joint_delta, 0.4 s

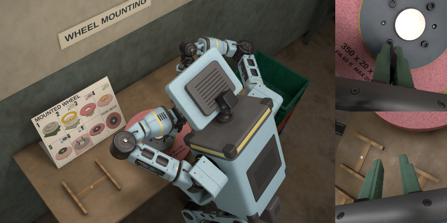R joints 122 52 -79 106 -53 93 -56, 423 -183 204, -36 41 -84, 88 46 -16, 24. L joints 136 24 -92 135 -87 94 -46, 346 85 158, 23 10 -97, 42 -91 0, 6. Torso joints 371. Base. Camera -183 931 1733, 31 -49 -81, -79 -61 6

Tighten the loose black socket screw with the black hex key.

R500500500499500500500500 L492515507517481491408494 B500500500
